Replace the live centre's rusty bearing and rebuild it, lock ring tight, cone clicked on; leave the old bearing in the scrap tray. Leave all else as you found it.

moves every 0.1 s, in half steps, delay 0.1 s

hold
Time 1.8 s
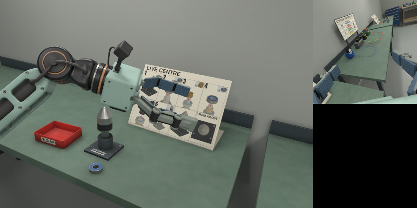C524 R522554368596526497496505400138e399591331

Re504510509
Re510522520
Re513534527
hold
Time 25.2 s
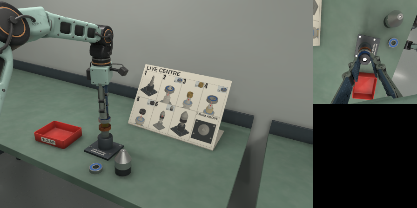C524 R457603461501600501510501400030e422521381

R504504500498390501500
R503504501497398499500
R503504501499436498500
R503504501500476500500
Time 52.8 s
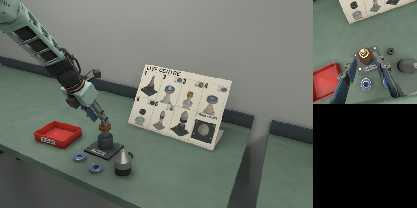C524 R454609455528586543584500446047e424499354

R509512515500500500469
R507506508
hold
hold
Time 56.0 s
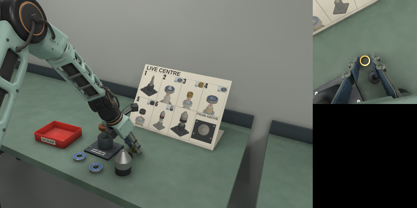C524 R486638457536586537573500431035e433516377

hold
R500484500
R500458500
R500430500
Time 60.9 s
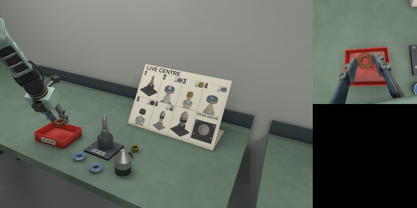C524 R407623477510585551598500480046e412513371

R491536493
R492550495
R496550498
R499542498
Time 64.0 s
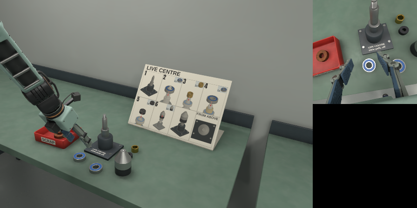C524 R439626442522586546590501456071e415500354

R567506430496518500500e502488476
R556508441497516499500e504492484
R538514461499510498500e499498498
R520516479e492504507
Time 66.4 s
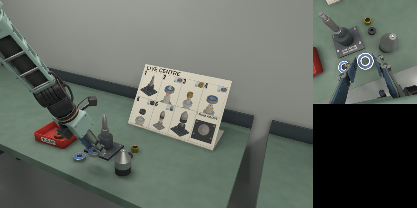C524 R454619429528587540583500444046e419495344

R505412562502498499500
R506422573
R506430580
R506440585501498502500
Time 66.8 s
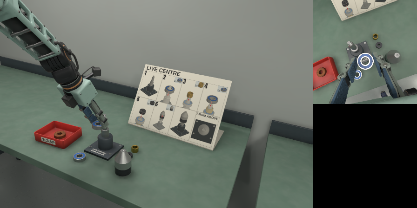C524 R456601443527587540583499444046e425493340

R506462580
R506488569502496499500
R504512542
R501526513
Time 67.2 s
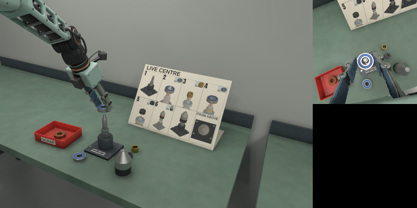C524 R457595459526588540584499446046e426497351

R500520500
hold
hold
hold
R503510501
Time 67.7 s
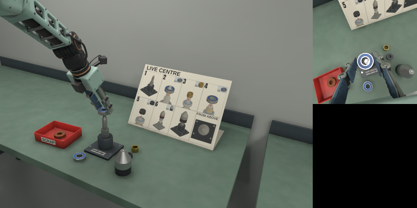C524 R457598460526587541584500446046e425499353

R503522501
R500528500
R499528498
R500532500
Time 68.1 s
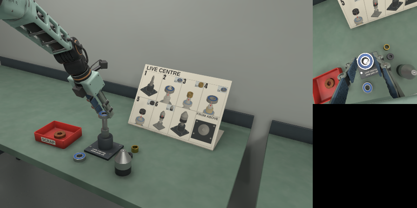C524 R457603460526587541584500446046e425500355

R500538500
R500542500e489512521
R500542500
R500532500
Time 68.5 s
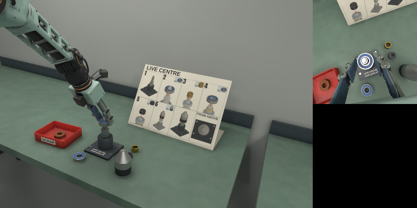C524 R457611460526587541584500446046e424502359

R500522500
R500510500
hold
hold
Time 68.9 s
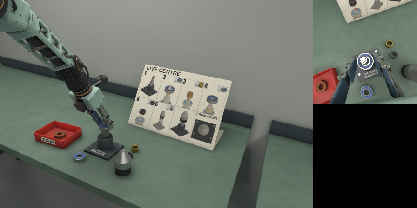C524 R457615460527587541584500446046e423503361

R500502500500500500515
hold
hold
hold
hold
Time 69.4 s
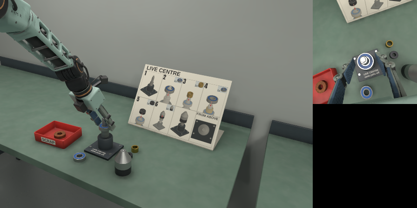C524 R457615460527587541584500446061e423503361

hold
R494494490
R483484471
R485476451500502500500
R500474433502508499500
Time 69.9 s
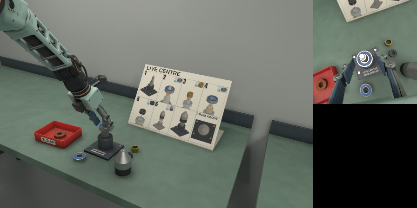C524 R455614457527587541584500446061e423502358

R532480437502512499492
R569490464502516499500
R592500499500516500500
R593504531500514500500
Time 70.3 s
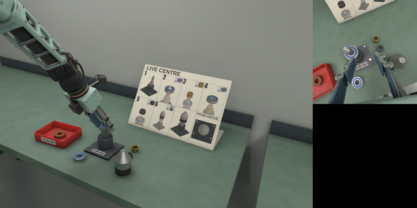C524 R462610445530586541580500439053e423497349

R587512548501512497500
R579528551501510497500e521538567
R563550539502506499500e517542564
R540566525502504499500e510540557
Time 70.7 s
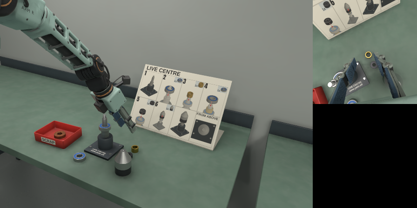C524 R481613454534586537574500432053e429503361

R519564512
R503548505
R498528501
R499512498
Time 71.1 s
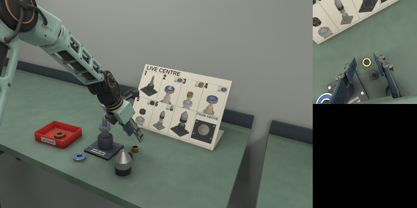C524 R486625457535586537572500431053e431510370

hold
R500500500
hold
R500510500500500500494
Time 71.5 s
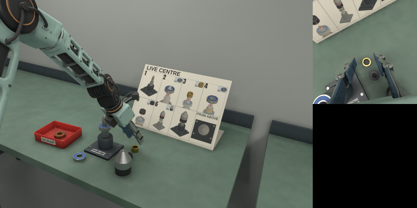C524 R486627457536586537572500431053e431511371

R500526500
R500538500
R498540501
R500534500
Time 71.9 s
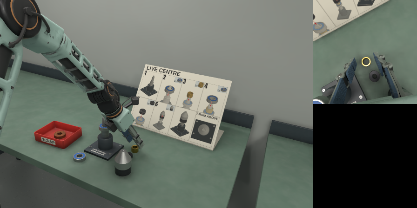C524 R486633457536586537572500431049e431513374

R500524500
R500516500500500500469
hold
R500502500
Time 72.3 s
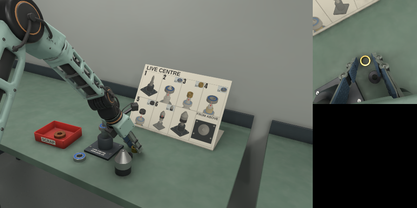C524 R486638457536586537572500431036e431516377

R500500500
hold
hold
R500476500
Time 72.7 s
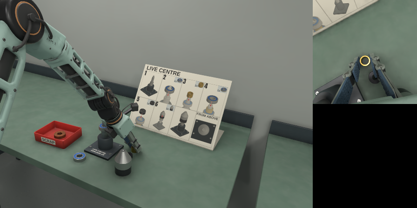C524 R486638457536586537572500431028e431516377

R497448499
R488422500500498500500
R479408503500496500500
R465406504500494500500
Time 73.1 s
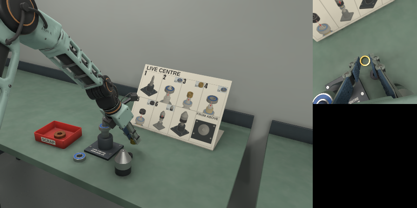C524 R485626457535586538573500432028e431511372

R454410504500492500500e483462447
R444416503500490500500e478468451
R436422506500488500500
R433428505499488498500
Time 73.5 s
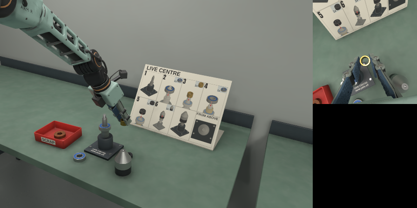C524 R474606458533585541578500437028e428502360

R431432506500488500500
R436456506498488501500
R443482506498488501500
R468512505
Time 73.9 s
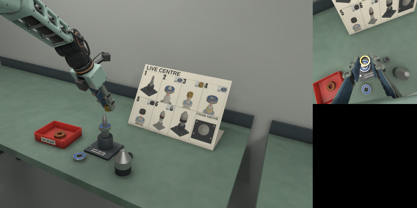C524 R460594459529586543583500444028e425498351

R488524503
R498520501
R500506500
hold
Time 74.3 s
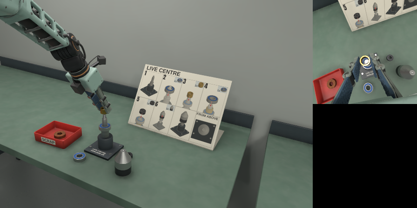C524 R457598460528586543584500446028e424498352

hold
R500510500
R502520499
R502524499
R500524500
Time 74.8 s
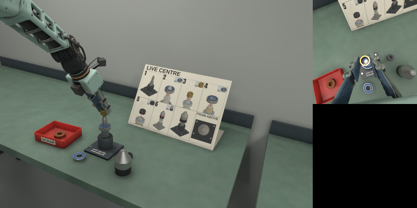C524 R457600460528586543584500446028e424499353

R499526498
R500528500
R500530500
R500532500
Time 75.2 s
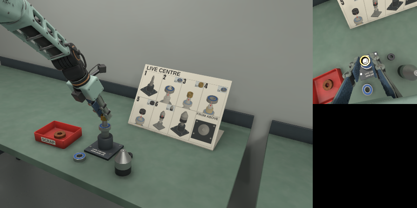C524 R457606460528586543584500446028e423500356

R500528500
R500518500
hold
R499502498
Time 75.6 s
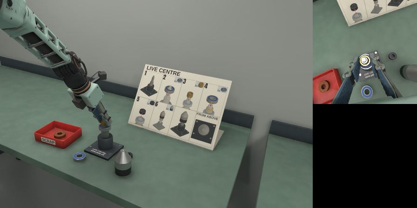C524 R457611460528586543584500446028e423502359

hold
hold
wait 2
R500502500500500500515
hold
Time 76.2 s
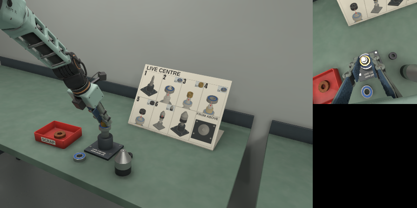C524 R457611459528586543584500446028e423502359

hold
hold
hold
hold
R495496491
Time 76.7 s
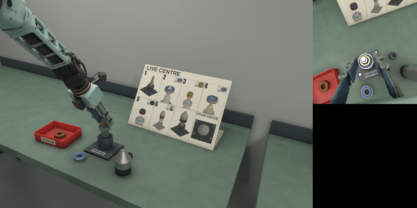C524 R457612459528586543584500446043e423502359

R483488475
R466490455500496500500
R449502442500494500500e475478454
R440528442498492501528
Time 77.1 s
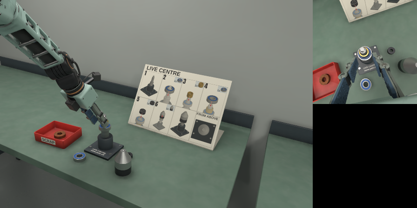C524 R452610452527586544585500447043e421499354

R440554454497488502500
R450566467496488500500
R455564475497488499500
R464552482498490501500
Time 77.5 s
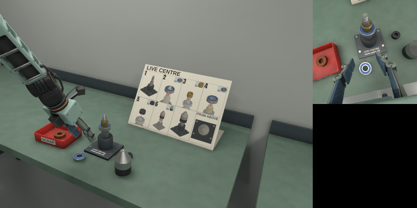C524 R440622443523586545589500454070e415498351

R482538490
R492524495
R497510499
R500502500
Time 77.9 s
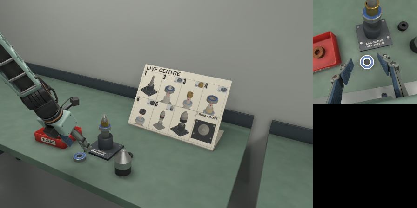C524 R436629441521587545590500457071e410501354

hold
hold
R500514500500498500494
R500530500
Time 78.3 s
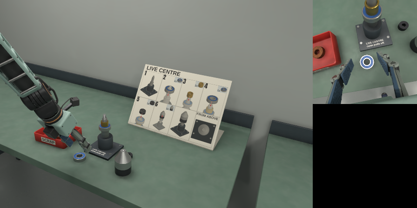C524 R436629441521587545591500457071e410501354

R500536500
R499532498
R501524497
R502518499500500500469
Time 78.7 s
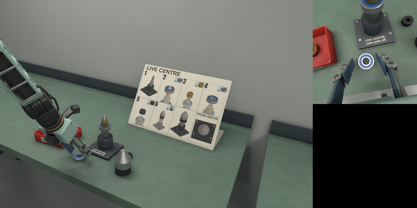C524 R436636441521587545591500458065e407505359

R500510500
R500504500
hold
hold
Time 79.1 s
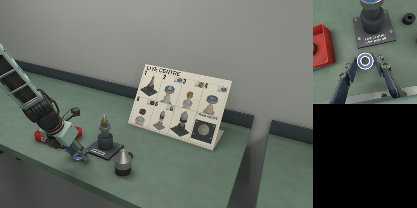C524 R436638441521587545591500458046e406506361

R500472500
R500442500
R502414499
R501402502e545456434
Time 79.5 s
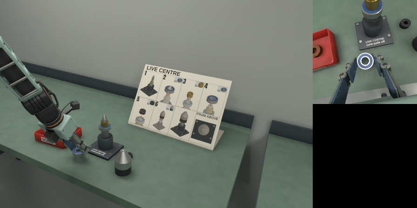C524 R436630441521587545591500458046e409503357

R502396503500502500500e542462433
R506398506e539470440
R521404520500504500500e532482460
R539416535500508500500
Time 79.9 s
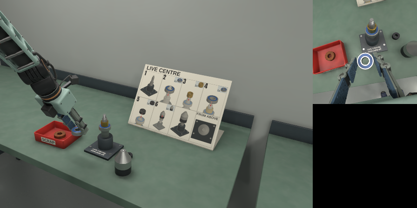C524 R437608442521587545590500457046e419494342

R556440551500510500500
R566460561500512500500
R569478561500512500500
R559490553502510499500
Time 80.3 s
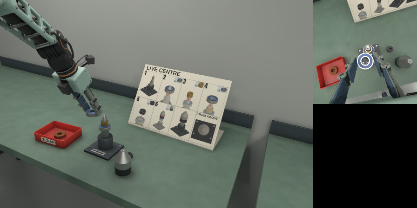C524 R450596453524587542587500450046e423495345

R539506535503508498500
R518520515
R505518504
hold
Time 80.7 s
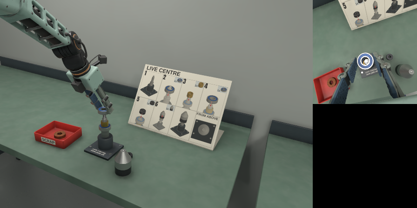C524 R457598460527587542584500446046e424498353

hold
hold
R499508498
R501518497
R500522500
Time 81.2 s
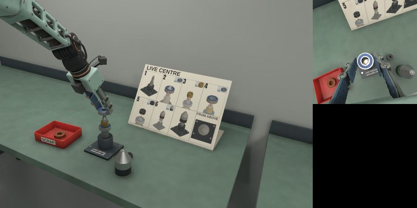C524 R457599460527587542584500446046e424499353

R500522500
R499520498
R500518500
R500518500
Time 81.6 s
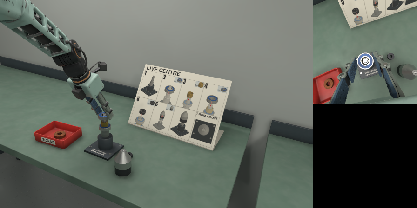C524 R457604460527587542584500446046e423500355

R500516500
R500508500e493504504
R499502498e494502501
Re498500501
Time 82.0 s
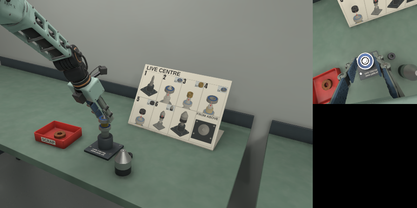C524 R457607460527587542584500446046e423501357

hold
R500502500500500500515
hold
hold
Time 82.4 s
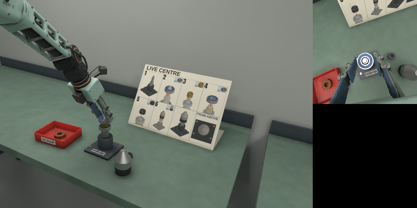C524 R457607459527587542584500446047e422501357

hold
R498498497
R489490481
R480482463498500501500
